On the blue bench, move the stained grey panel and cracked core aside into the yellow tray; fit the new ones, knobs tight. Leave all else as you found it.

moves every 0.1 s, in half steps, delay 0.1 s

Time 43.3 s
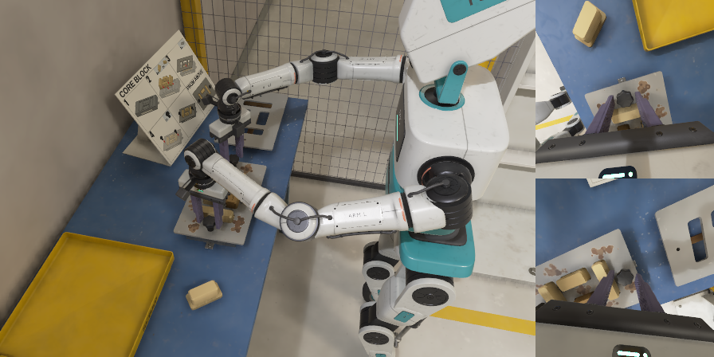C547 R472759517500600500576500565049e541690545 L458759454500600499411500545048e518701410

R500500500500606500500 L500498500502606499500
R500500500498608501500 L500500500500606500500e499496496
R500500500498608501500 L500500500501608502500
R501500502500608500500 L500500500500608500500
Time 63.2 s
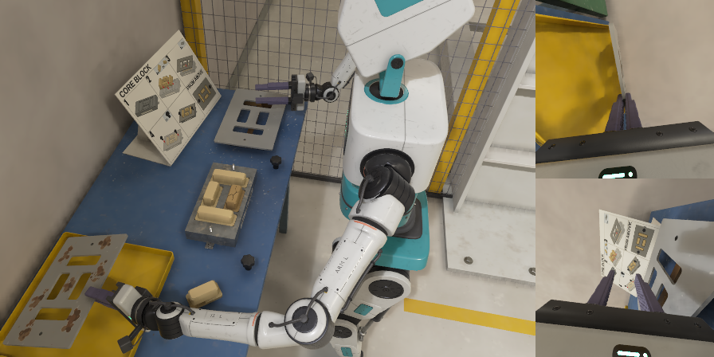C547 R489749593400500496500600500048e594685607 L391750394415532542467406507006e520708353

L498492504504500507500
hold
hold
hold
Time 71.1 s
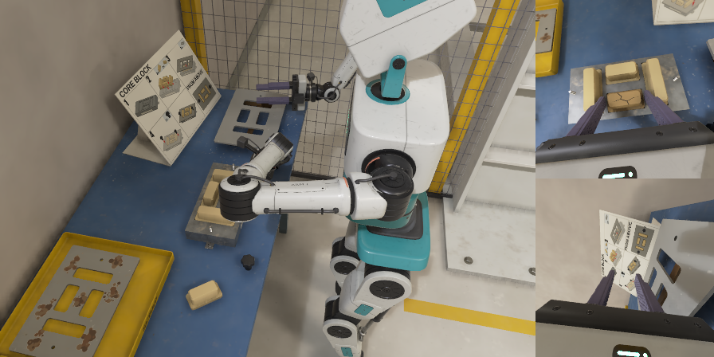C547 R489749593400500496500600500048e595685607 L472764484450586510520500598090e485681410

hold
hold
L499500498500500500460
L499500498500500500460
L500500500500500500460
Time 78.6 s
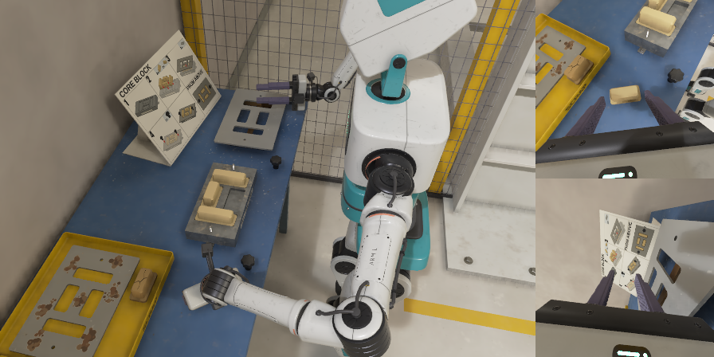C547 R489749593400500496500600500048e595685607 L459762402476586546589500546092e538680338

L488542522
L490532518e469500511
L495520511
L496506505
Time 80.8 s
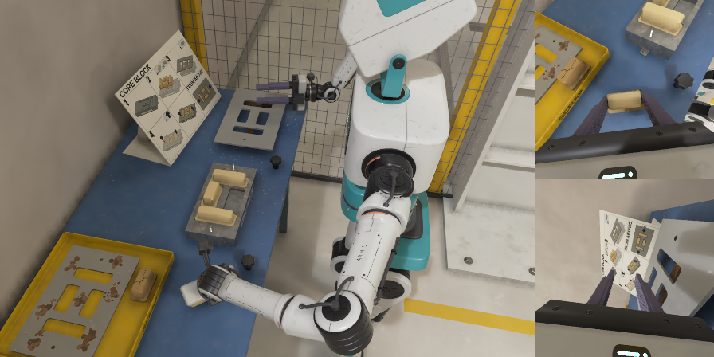C547 R489749593400500496500600500048e595685607 L456767408476586545589500547075e532680340

L500460500
L501478502
L500490500
hold
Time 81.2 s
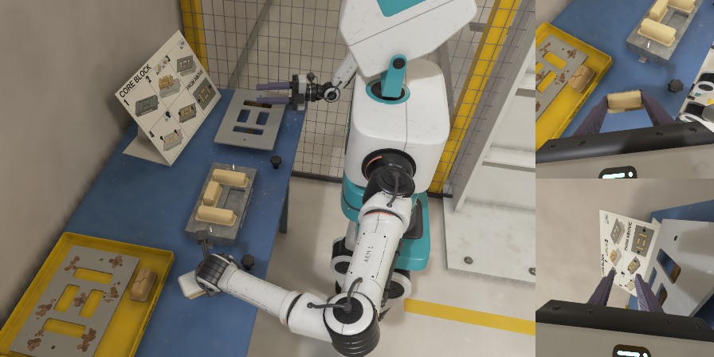C547 R489749593400500496500600500048e595685607 L456758408476586546589500546075e534679339

hold
L505498526500492500500
L510494556500482500500
L515488581498474501500
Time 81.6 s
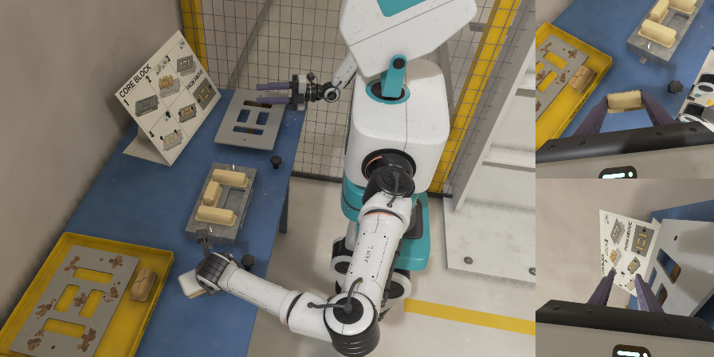C547 R489749593400500496500600500048e595685607 L457757409475586545587500549075e534679339

L517484599501468502500
L519480605501466502500e438486533
L522480606502466499500e419484548
L522478606502464499500e407486566
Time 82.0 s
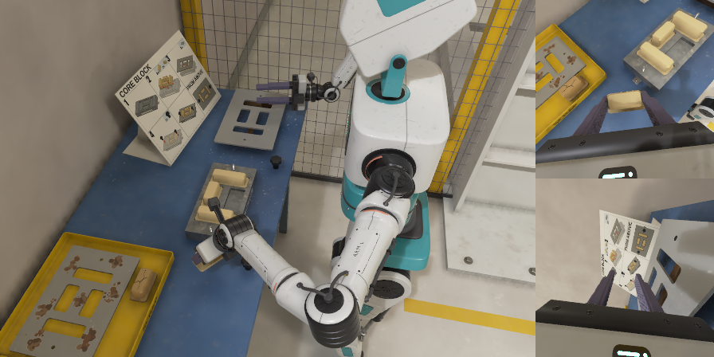C547 R489749593400500496500600500048e595685607 L460754430465586537574502567075e524678344

L524480606502464499500
L523482607503464501500
L524488609503464501500
L524494609502462499500e410502650
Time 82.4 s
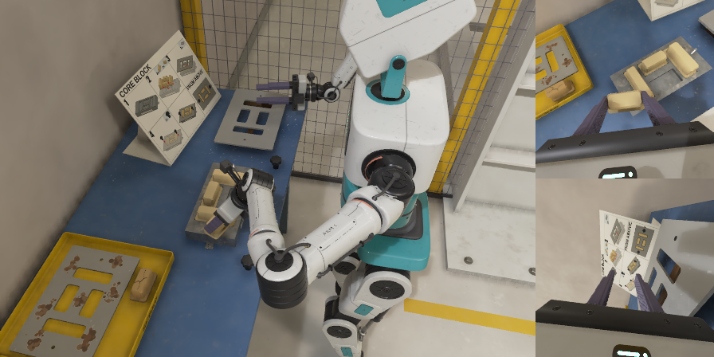C547 R489749593400500496500600500048e595685607 L465750453456586527554501584075e502676362

L524500609502464499500e428502660
L523510600503468501500
L521518587503472501500
L516526557502482499500
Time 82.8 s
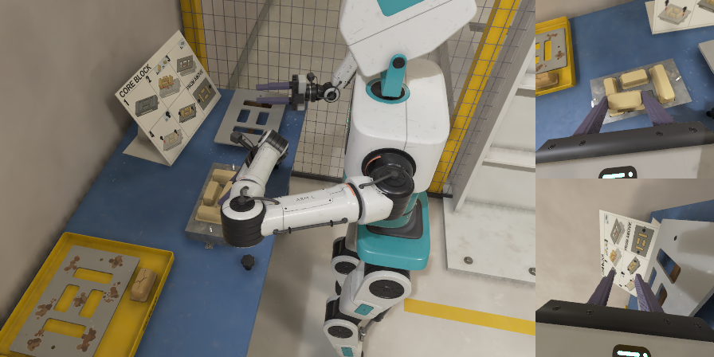C547 R489749593400500496500600500048e595685607 L470751477450586514529501596075e486677395

L508536523502492499500
L501540504
L500534500
L500520500
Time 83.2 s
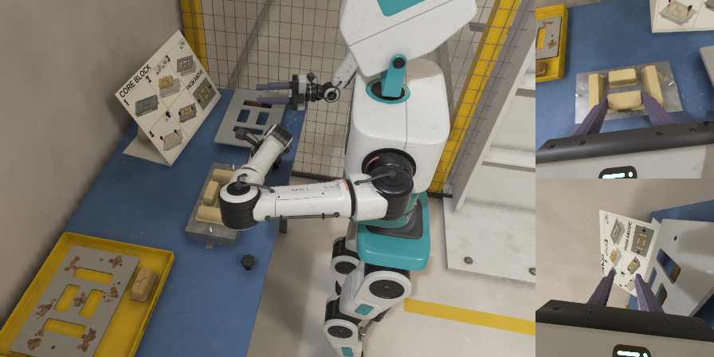C547 R489749593400500496500600500048e595685607 L472758484450586511520500598075e485684407

hold
hold
hold
L500500500498500501500
L500504500
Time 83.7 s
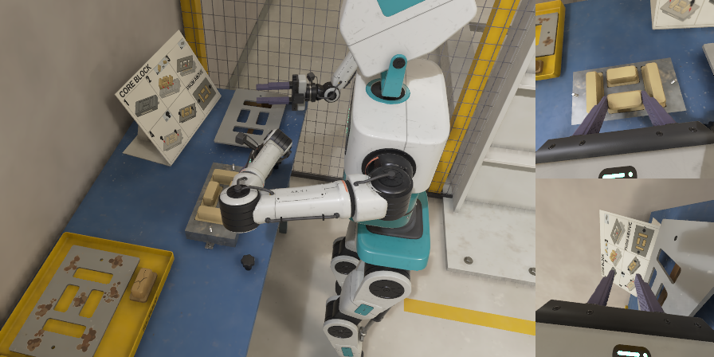C547 R489749593400500496500600500048e595685607 L472760484450586511520499598075e485685407

L500510500
L500512500
L500510500
L502510499
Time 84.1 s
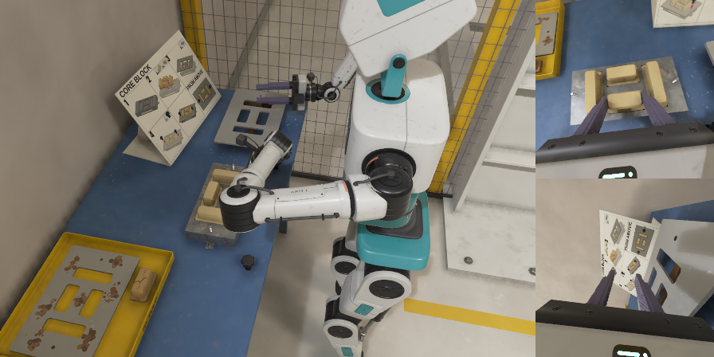C547 R489749593400500496500600500048e595685607 L472762484449586510520500598075e485686408

L502512499e499498503
L500512500
L500506500
L500502500
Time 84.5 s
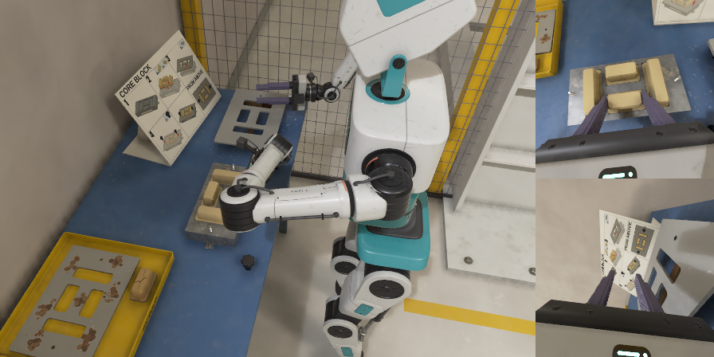C547 R489749593400500496500600500048e595685607 L472765484449586510520500598075e485687408

hold
hold
L500502500500498500512
hold
hold
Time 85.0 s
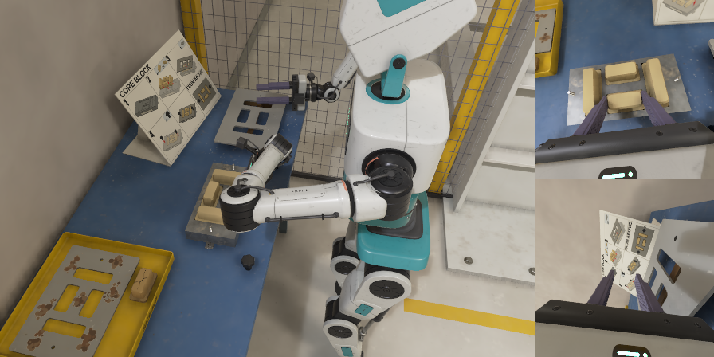C547 R489749593400500496500600500048e595685607 L472765484449586510520500598075e485687408

hold
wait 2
L500500500
hold
L504492499
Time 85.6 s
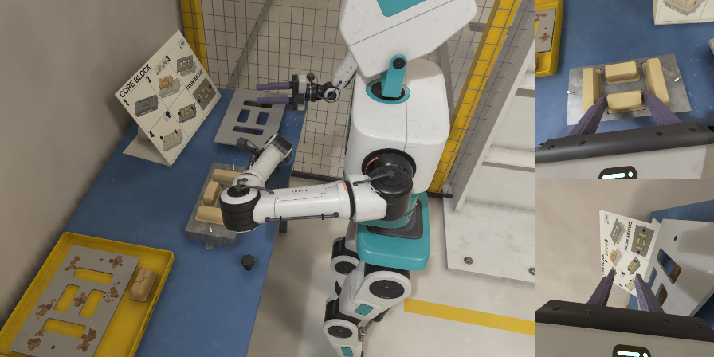C547 R489749593400500496500600500048e595685607 L472765484449586510520500598087e485687408

L514474496
L523460495
L527452494
L520454482
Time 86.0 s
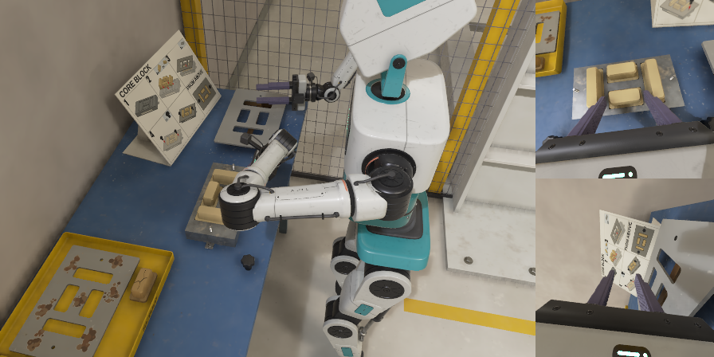C547 R489749593400500496500600500048e595685607 L475760484449586510520500598087e485685408

L500466460
L478476438
L461480418e519474401
L453482407e530474389
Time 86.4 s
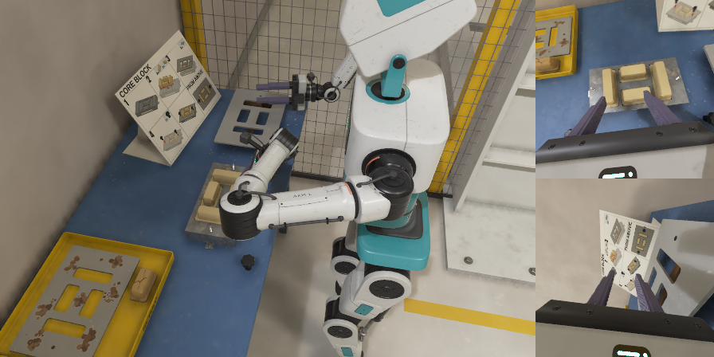C547 R489749593400500496500600500048e595685607 L474752473449585510520500598087e486680399

L451484400e542482386
L451486400e552486389
L450484401
L453486407
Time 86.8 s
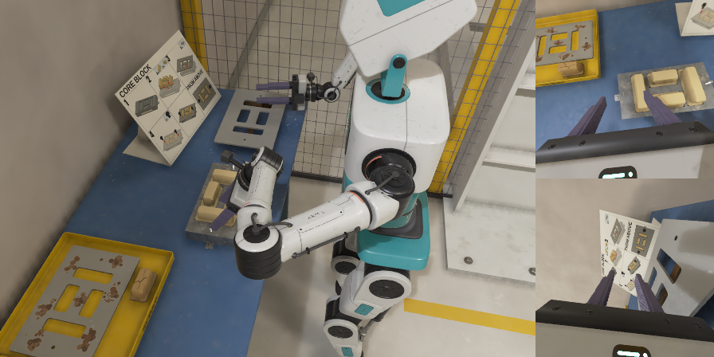C547 R489749593400500496500600500048e595685607 L464748454449585510520500598087e495676373

L458486418
L466488434
L474492453
L484496472
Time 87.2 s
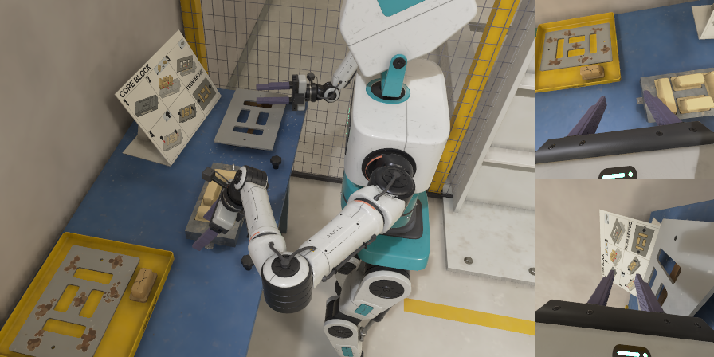C547 R489749593400500496500600500048e595685607 L455745434449586510520500598087e507675357

L494498487
hold
hold
B499500500
B492500499
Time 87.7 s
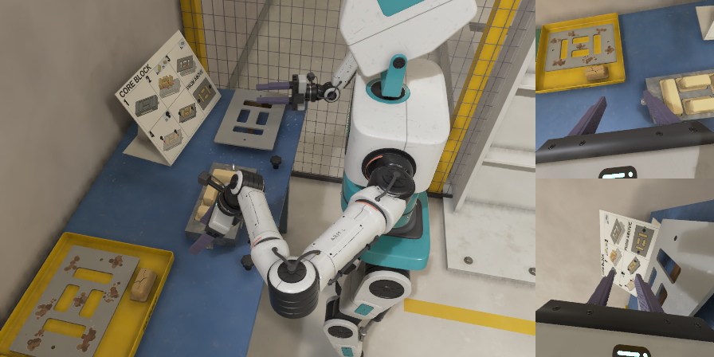C547 R489749593400500496500600500048e595685607 L453745432449586510520500598087e510675354

B478500497
B462500494
B452500492
B450500492
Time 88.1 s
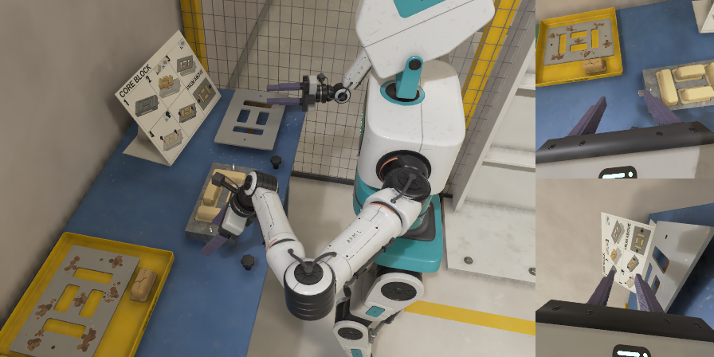C547 R502749592400500497500600500048e605685605 L464745431450586511521500598087e518675353

B455501493
B466501495
B482500498
hold
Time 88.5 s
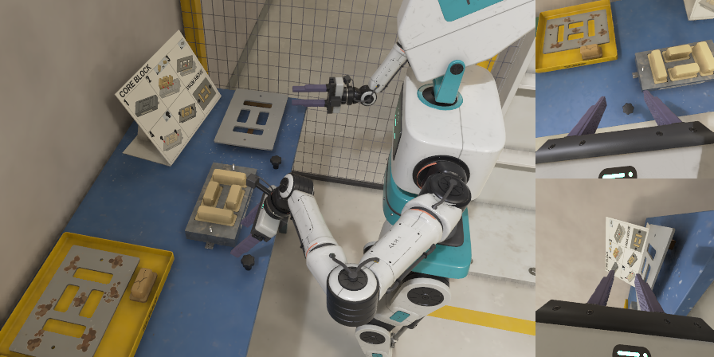C547 R523748590400500499500600500048e627685601 L482744430449585512523500597087e534675351

hold
hold
hold
hold
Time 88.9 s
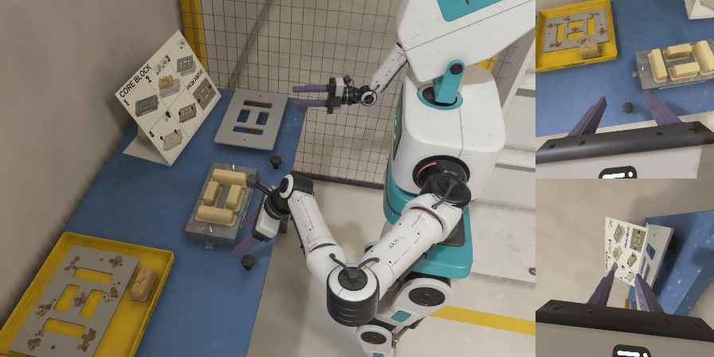C547 R522749590400500499500600500048e628685600 L481745430450586512523500597087e535675351

hold
hold
hold
R497520495500500500474
R491544489500498500500
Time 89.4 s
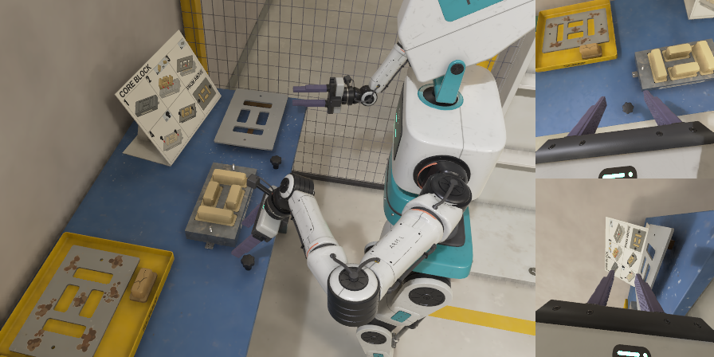C547 R522749590400500499500600500048e628685600 L481745430450586512523500597087e535675351

R487562484
R487568484
R489564490500500500500
R489554495
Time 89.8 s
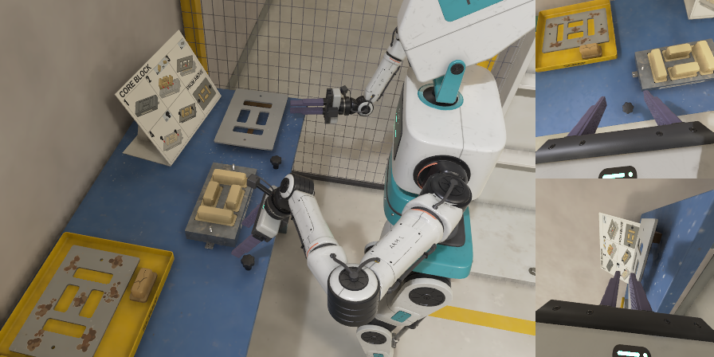C547 R520759588400500498500600500022e617693600 L481745430450586512523500597087e536675351

R480536499
R471518500
R467508500
R466502499
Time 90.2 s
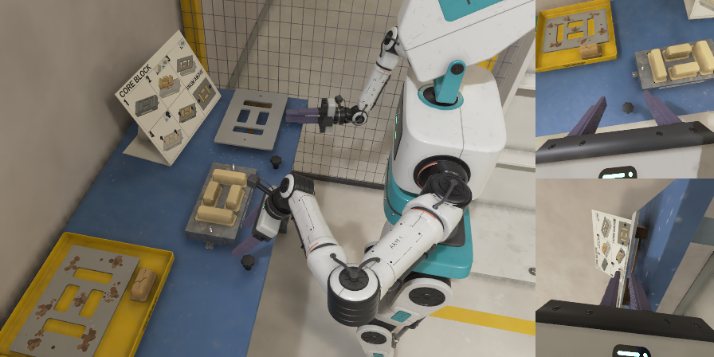C547 R516769587400500498500600500022e609700598 L481745430450586512523500597087e536675351

R467500498
R471500500
R484500501
hold
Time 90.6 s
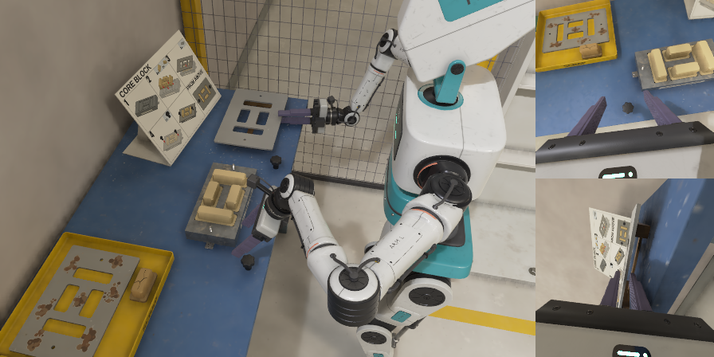C547 R508769586400500498500600500022e605701597 L481745430450586512523500597087e536675351

hold
R500500500500500500479
R500500500
hold
hold
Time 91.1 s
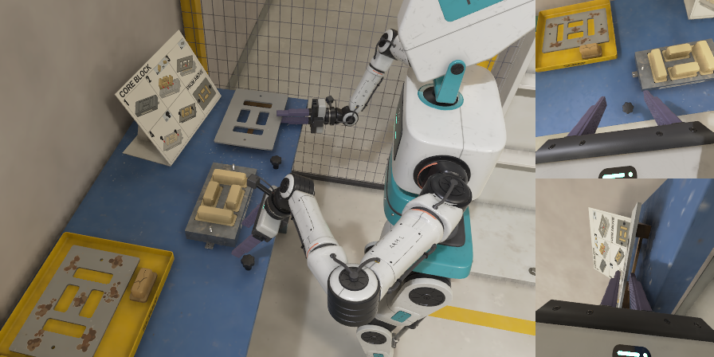C547 R508769586400500498500600500021e605701597 L481745430450586512523500597087e536675351

hold
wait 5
R500496500
R500484500
R500468500
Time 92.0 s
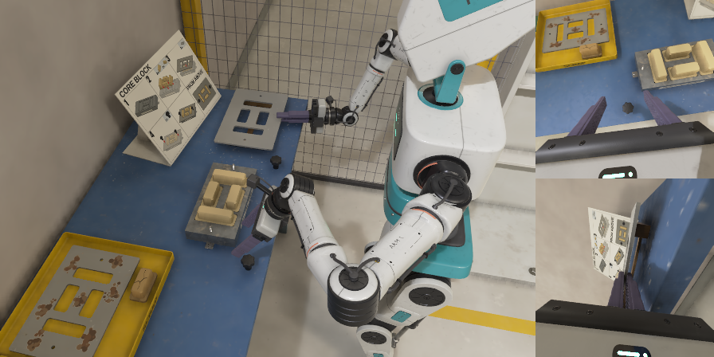C547 R508770586400500498500600500006e605701597 L481745430450586512523500597087e536675351

R500446500501500504500
R498426497
R493416483502500513500
R490428463
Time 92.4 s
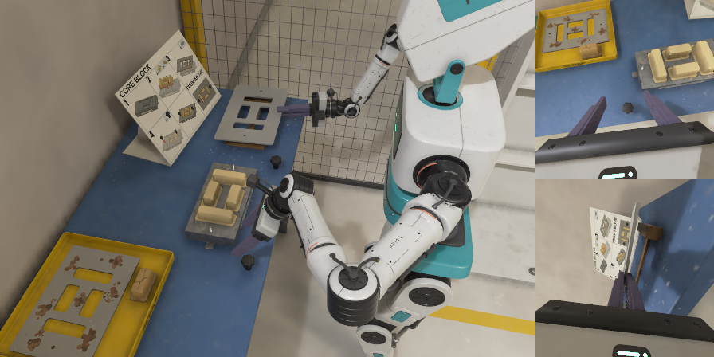C547 R508761586400504498504600500006e612694600 L481745430450586511523500597087e536675351

R484454436
R481480412
R478492397
R479492399
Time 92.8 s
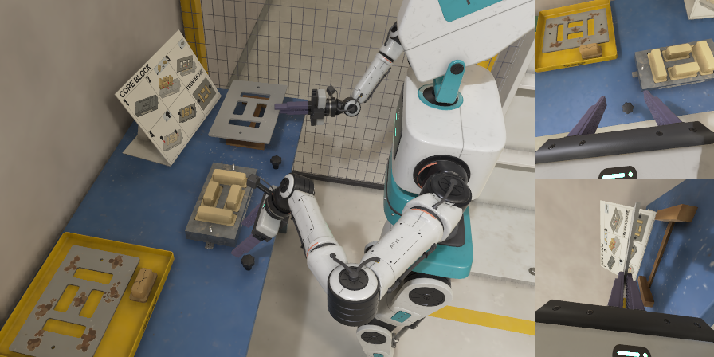C547 R506752576400502499502600501006e613693600 L481745430450586511523500597087e536675351

R477492400500496512500e439540483
R477492400e432542477
R479492399499496510500e436544472
R480490401e438544467
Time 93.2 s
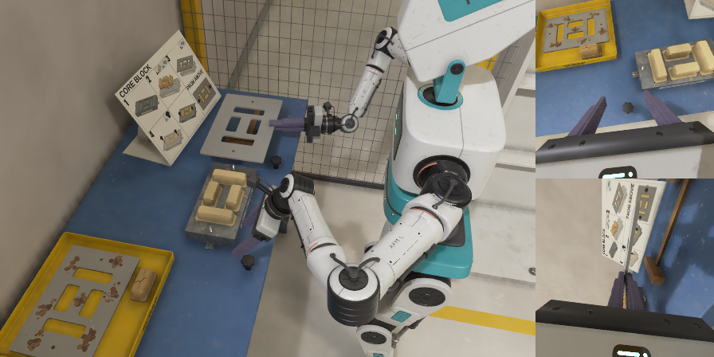C547 R501752554400501499501600501006e600701597 L481745430450586511523500597087e536675351

R479492399498496508500
R477492400499496510500
R478492402
R478492402
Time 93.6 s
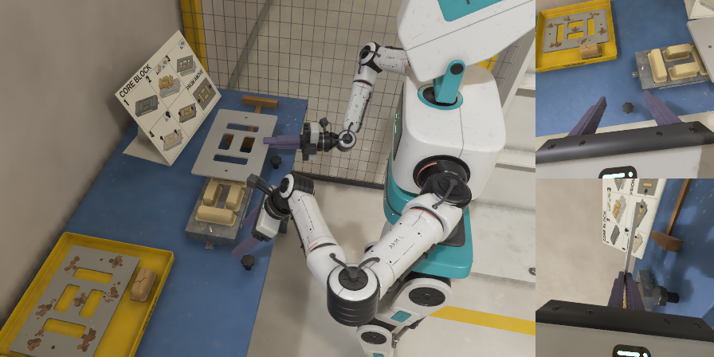C547 R495752529400500498500600501006e587711588 L481745430450586511523500597087e535675351

R480492401e439540437
R480492401
R477492400
R478494402
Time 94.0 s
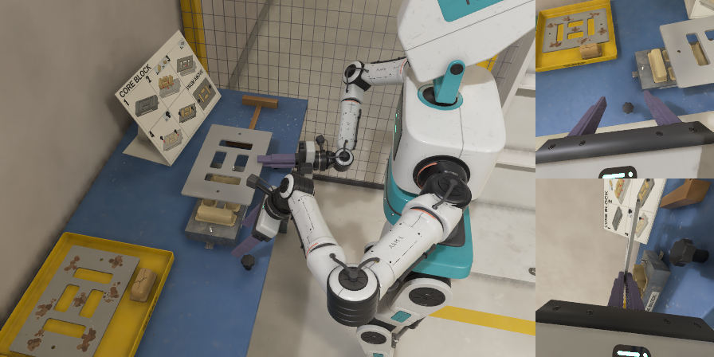C547 R491752507400499498499600501006e574720575 L481745430450586511523500597087e535675351

R484498410
R488506427
R491514458
R496518483
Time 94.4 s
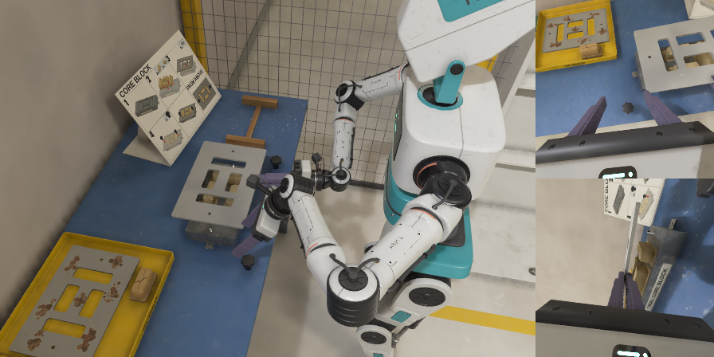C547 R486753488400499497499600501006e567727559 L481745430450586511523500597087e535675351

R501510497
hold
hold
R501494502
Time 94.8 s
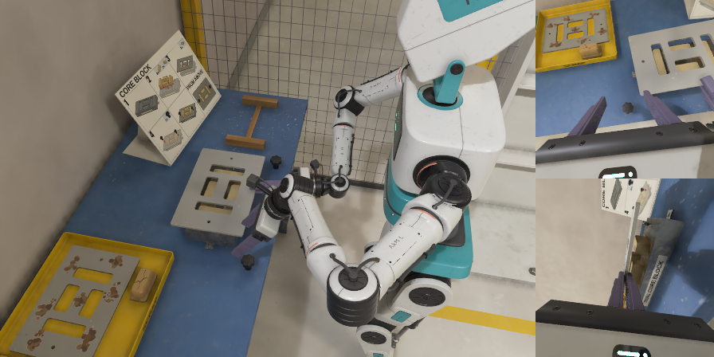C547 R486757486400499497499600501006e567729556 L481745430450586512523500597087e536675351

hold
R501494502498502508500
R501496502e496498493
R503500501e495498496
R503504501e501502497
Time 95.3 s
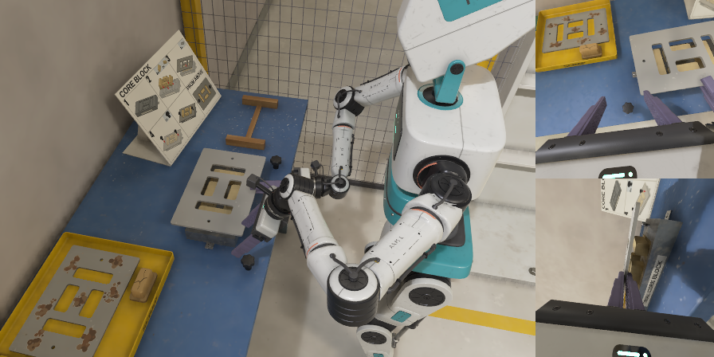C547 R486757486400499498499600500006e567729556 L481745430450586512523500597087e536675351

R503506501e503506498
R503504501e504506495
R504504499e505506497
R502504499
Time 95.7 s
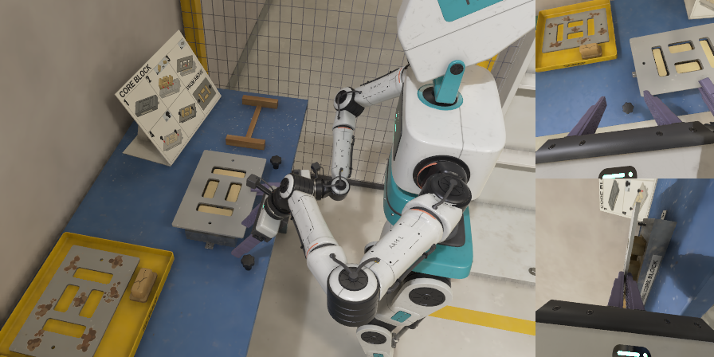C547 R487760486400499497499600500006e567730556 L481745430450586512523500597087e536675351

R502504499
R500504500
R500504500
R500504500
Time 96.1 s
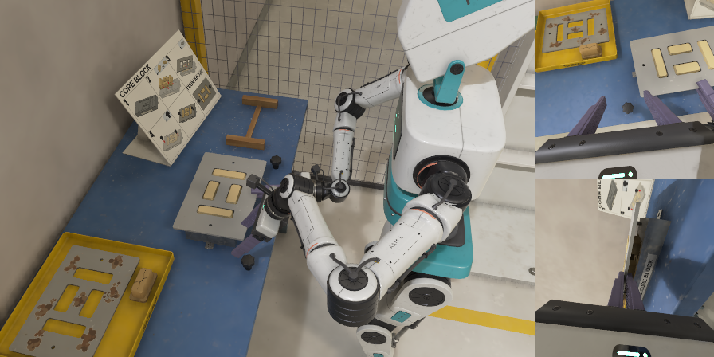C547 R487762486400499497499600500006e567731555 L481745430450586512523500597087e536675351

R502504499
R502504499
R500504500
R501504502
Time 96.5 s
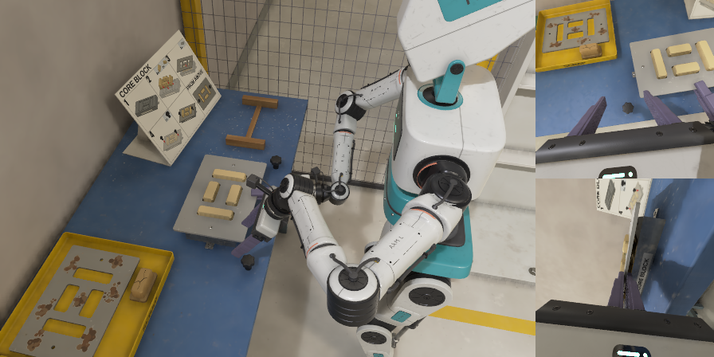C547 R487764486400499498499600500006e568732554 L481745430450586512523500597087e536675351

R501504502
R500504500
R502504499
R502502499
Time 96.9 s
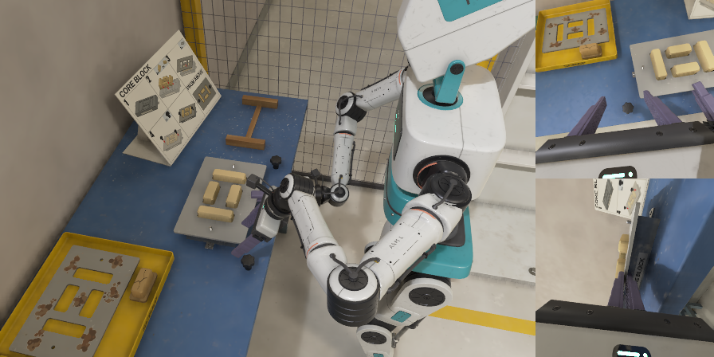C547 R487767486400499497499600500006e568732553 L481745430450586512523500597087e536675351

hold
hold
R500500500501500497518 L502504499506488494469
R503500501 L502508499511476488500
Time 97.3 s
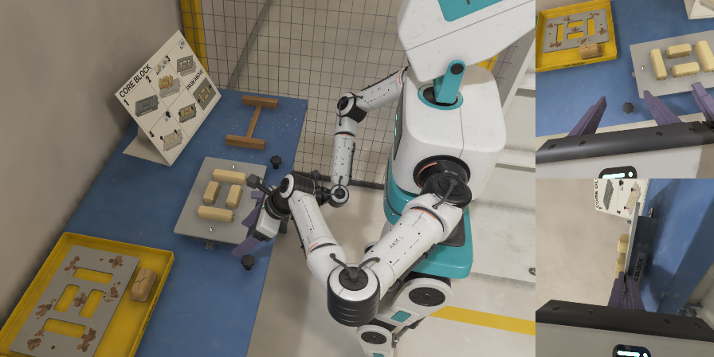C547 R487767486400498497498600500006e568733552 L481745430450586512523500597087e536675351

R514500500 L502510499517464482500
R527500501498500501500 L504512499519454478500
R550498503497500499500 L506514498520446475500
R555500511495500496500 L506514498518442473500
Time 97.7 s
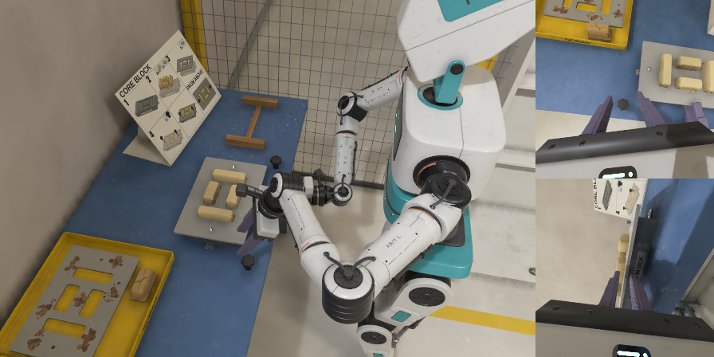C547 R491767486400500498500600499024e569733554 L482747430460591509490486598056e534676352

R549494527478498485500e516502513 L503516498516442473500e483498521
R540484546459496474500e528466580 L503514498512440475500
R528478561450498464500 L504514499511440476500
R518480567450506456500 L504514499509440477500
